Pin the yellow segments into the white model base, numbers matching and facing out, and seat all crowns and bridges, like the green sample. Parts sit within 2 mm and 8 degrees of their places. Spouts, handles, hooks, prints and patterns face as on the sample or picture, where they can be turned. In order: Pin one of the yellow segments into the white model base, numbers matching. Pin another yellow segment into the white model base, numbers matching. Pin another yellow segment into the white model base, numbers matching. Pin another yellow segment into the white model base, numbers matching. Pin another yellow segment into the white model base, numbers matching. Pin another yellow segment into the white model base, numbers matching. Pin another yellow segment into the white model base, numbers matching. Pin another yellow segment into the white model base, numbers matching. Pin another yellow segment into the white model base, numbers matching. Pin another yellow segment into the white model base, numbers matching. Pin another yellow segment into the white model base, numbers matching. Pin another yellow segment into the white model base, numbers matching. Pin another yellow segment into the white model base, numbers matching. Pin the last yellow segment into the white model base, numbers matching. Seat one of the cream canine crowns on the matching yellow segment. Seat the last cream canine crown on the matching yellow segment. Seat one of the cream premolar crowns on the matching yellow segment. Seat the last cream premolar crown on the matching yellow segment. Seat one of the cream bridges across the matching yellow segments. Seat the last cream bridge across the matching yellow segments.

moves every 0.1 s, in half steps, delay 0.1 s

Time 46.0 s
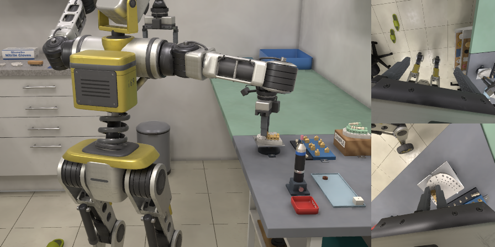C519 R568634621500600500541500591014e563566550 L473571690500600500595500470110e402523685

hold
hold
R502510501
R502516501
R500518500
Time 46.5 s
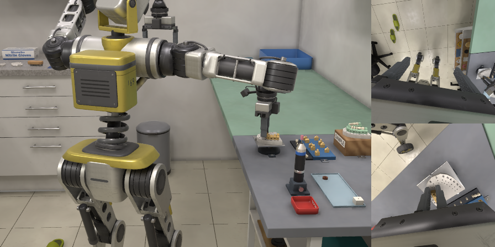C519 R568635621500600500541500591014e564566551 L473571690500600500595500470110e402523685

R500518500
hold
hold
R502504501
R502500501
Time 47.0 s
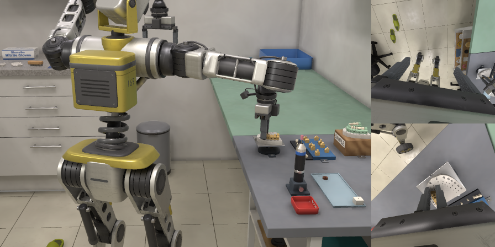C519 R568637621501600500541500591014e564566551 L473571690500600500595500470110e402523685

R502498501
hold
hold
R502498501500500500510
R502498501500500500506
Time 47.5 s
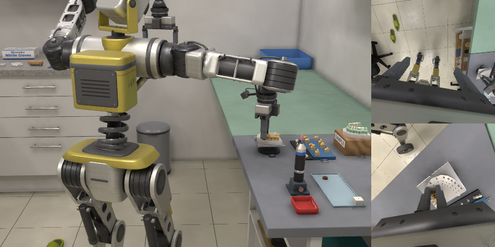C519 R568637621500600500541500591014e564566551 L473571690500600500595500470110e402523685

hold
hold
R498488499
R498468499
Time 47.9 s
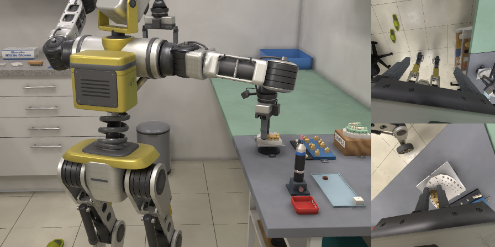C519 R568637621500600500541500591020e564566551 L473571690500600500595500470110e402523685

R516460509500512500500
R547470527500532500500
R572484542500550500500
R586494550500560500500
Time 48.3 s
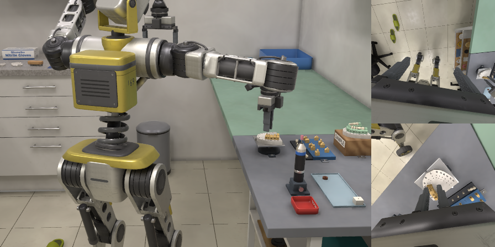C519 R573630624500600500551500586020e565565553 L473571690500600500595500470110e402523685

R591500553500564500500
R593504554500566500500
R593512554501566498500
R593522554499564498500
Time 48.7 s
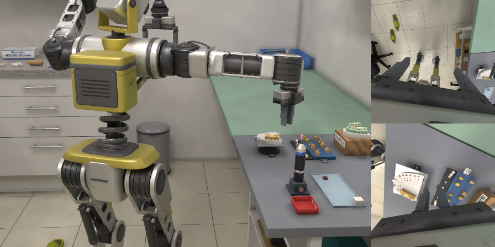C519 R592629636499600500585501553020e571563568 L473571690500600500595500470110e402523685

R579534544498560499500e515492583
R558544532501550498500e508494570 Le500498500
R537544518501534498500
R517536507501516498500
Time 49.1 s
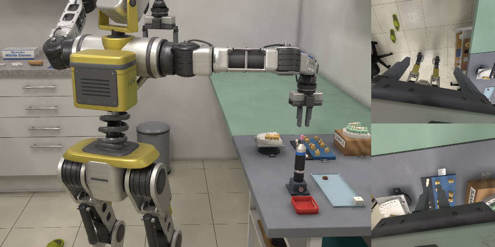C519 R609636646499600500599501511020e574561586 L474571690500600500595500470110e402522685

R502524501
R499510498
hold
hold
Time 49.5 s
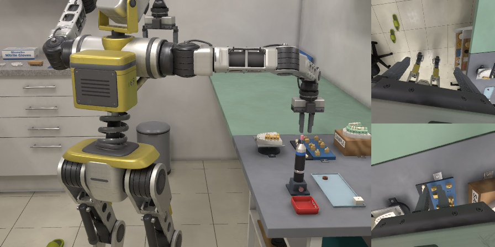C519 R611641647500600500600500504020e574562589 L473571690500600500595500470110e402522685

hold
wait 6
R500516500
R500532500
R500530500
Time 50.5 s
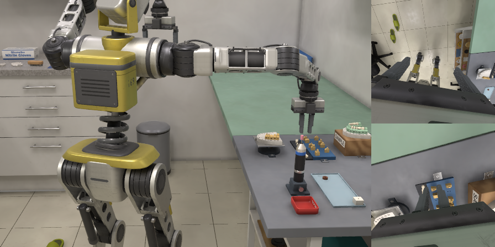C519 R611642647500600500600500504020e574562590 L473571690500600500595500470110e402522685

R499520502
R500510500
R500504500
hold
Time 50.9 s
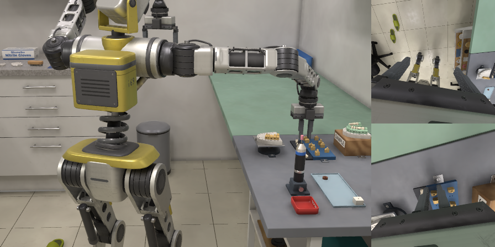C519 R611647647500600500600500504020e574564591 L473571690500600500595500470110e402522685

R500500500500500500494
hold
R500500500500500500495
hold
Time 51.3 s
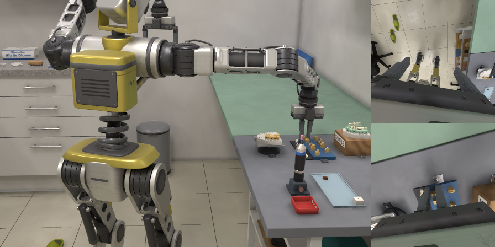C519 R611647647500600500600500504014e574564591 L473571690500600500595500470110e402522685

R500500500500500500495
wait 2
R500482500
R498462499500496500500
R487436494500484500500
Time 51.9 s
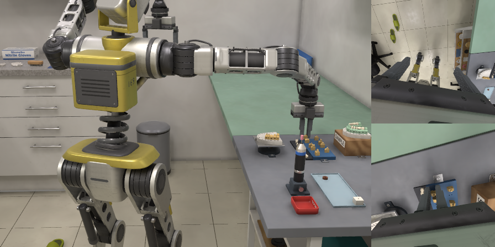C519 R611645647500600500600500504014e574563591 L474571690500600500595500470110e402522685

R473420486500468500500
R446424471500458500500
R418438457499454502500
R402464449499452502500
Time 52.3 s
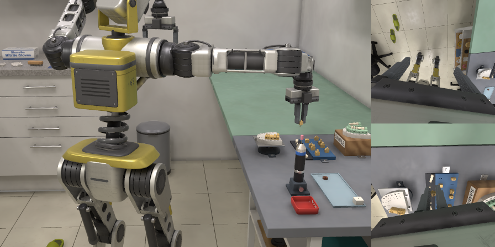C519 R602629642501600500596499529014e574561579 L473571690500600500595500470110e402522685

R392488446499452502500
R388500445499452502500e470522426
R393502444498452501500e469524432
R407508452499458502500
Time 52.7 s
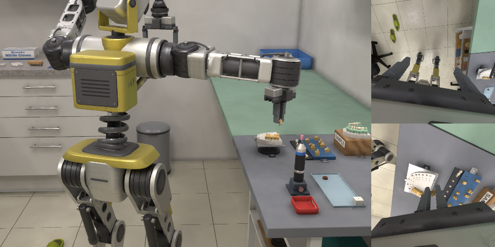C519 R579626630501600501579499562014e568565560 L473571690500600500595500470110e402522685

R425516463499468502500
R458528478498482501500
R486534492
R498530499499498502500
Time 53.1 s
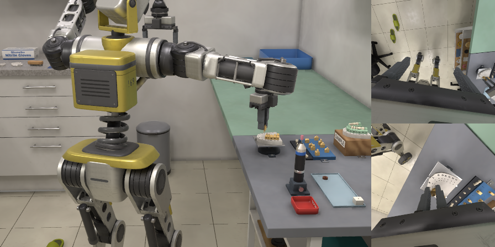C519 R566630623501600500565500576014e564567551 L473571690500600500595500470110e402522685

R500520500
R500510500
hold
hold
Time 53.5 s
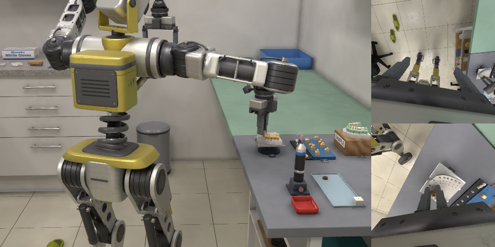C519 R566633623500600500565500576014e564566552 L473571690500600500595500470110e402522685

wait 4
R502500499
hold
R502502499500502500500
hold
hold
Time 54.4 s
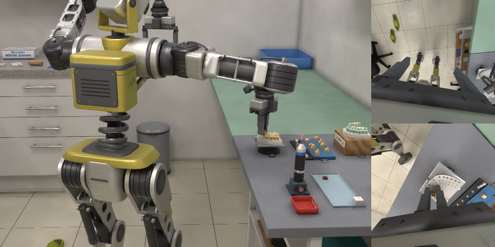C519 R566634623500600500565500576014e564566552 L473571690500600500595500470110e402522685

hold
R500504500
R500508500
R500508500
hold
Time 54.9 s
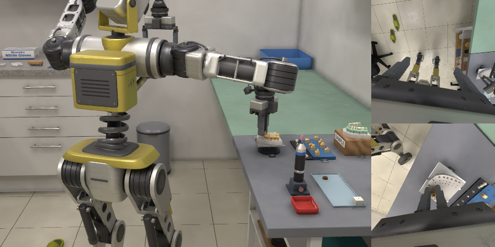C519 R567634623500600500565500576014e564566552 L473571690500600500595500470110e402522685

hold
R500508500
R500514500
R500518500
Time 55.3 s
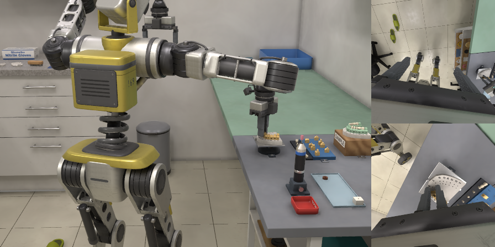C519 R566635623500600500565500576014e564566552 L473571690500600500595500470110e402522685

R500518500
hold
hold
R501504498
R501500498
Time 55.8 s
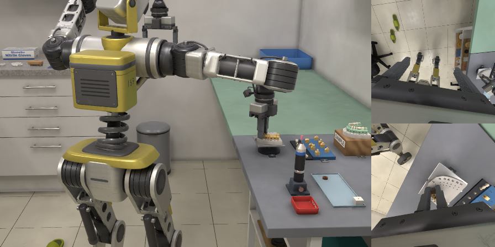C519 R566637623500600500565500576014e565566553 L473571690500600500595500470110e402522685

R500498500
hold
hold
R500498500500500500510
R500498500500500500506
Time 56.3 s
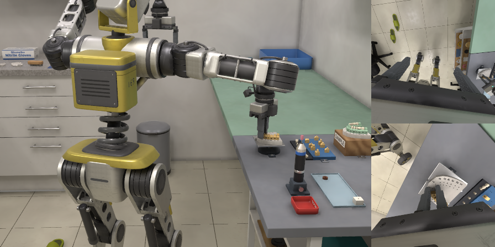C519 R566637623500600500565500576014e565566553 L473571690500600500595500470110e402522685

hold
R500500500
R500488500
R500466500
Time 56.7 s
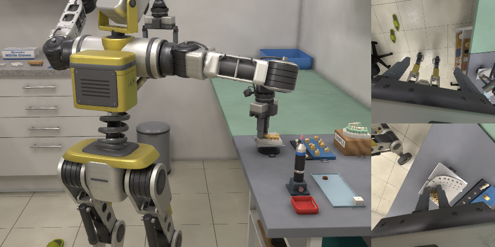C519 R566637623500600500565500576020e565566552 L473571690500600500595500470110e402522685

R522460504500508500500e498508499
R559470512500524500500e507504512
R590486518500538500500e516496527
R610496521500544500500e522492541
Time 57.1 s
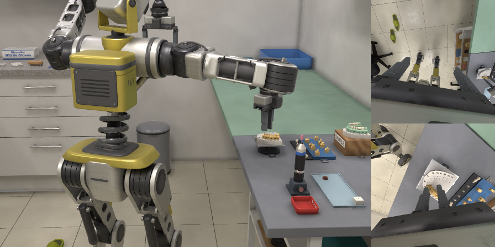C519 R572629624500600500571500570020e565567553 L473571690500600500595500470110e402522685

R620500524500548500500e525490552
R622502524500548500500
R619508526501548498500
R618520523499548498500
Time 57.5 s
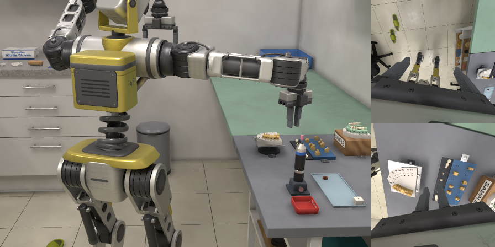C519 R598629630499600500591501541020e570564564 L473571690500600500595500470110e402522685

R604534522499544498500
R576546516501538498500
R545546508501526498500
R520538503
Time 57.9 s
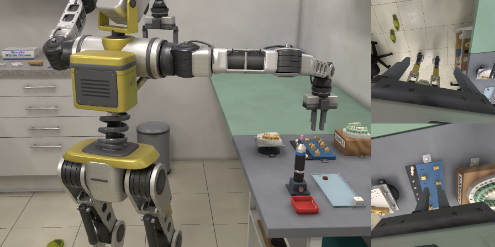C519 R619636635499600500600501509020e574562582 L474571690500600500595500470110e402522685

R504526499
hold
R500502500
hold
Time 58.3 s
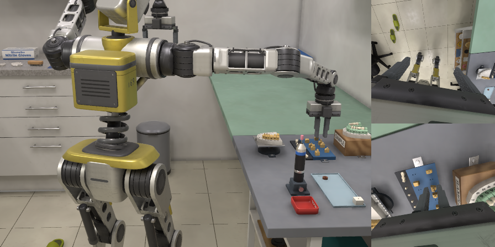C519 R622641635500600500600500504020e574563586 L473571690500600500595500470110e402522685

hold
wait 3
R500516500
R500530500
R500530500
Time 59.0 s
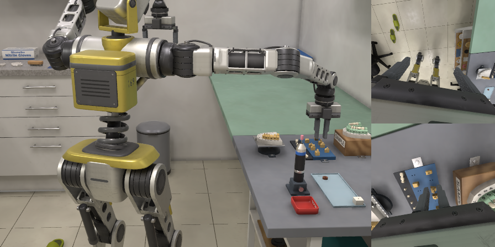C519 R622644635500600500600500504020e574563586 L473571690500600500595500470110e402522685

R500520500
R500510500
hold
hold
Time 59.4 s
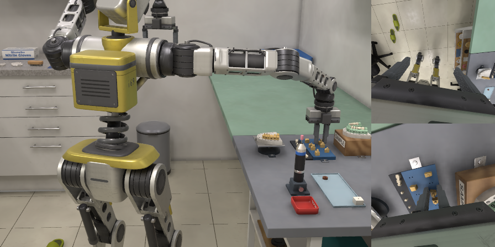C519 R622647635500600500600500504020e574565588 L473571690500600500595500470110e402522685

R500500500500500500494
hold
R500500500500500500495
hold
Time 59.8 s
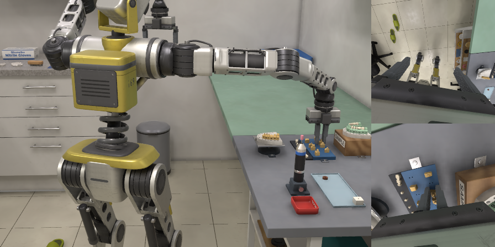C519 R622647635500600500600500504014e574565588 L473571690500600500595500470110e402522685

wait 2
R500482500
R498462499
R488440499500496500500
R474428495500492500500
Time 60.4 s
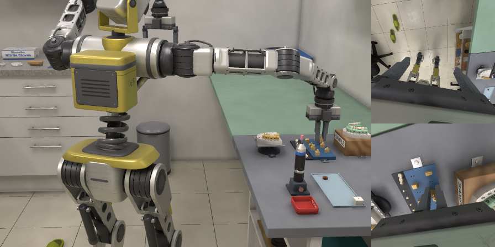C519 R622643635500600500600500504013e574564586 L473571690500600500595500470110e402522685

R448426492500488500500
R425436488499486502500
R407460485499486502500
R394484484499488502500
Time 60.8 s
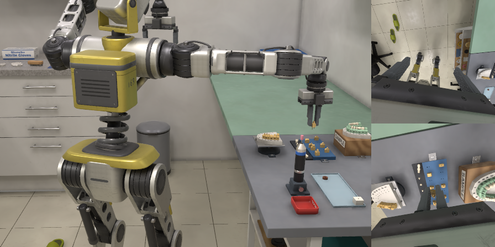C519 R611628633500600500599500513013e573562573 L473571690500600500595500470110e402522685

R391496483499488502500e478518444
R391500483499486502500e479518453
R388502485499486502500e480514457
R391504483499488502500e482510466
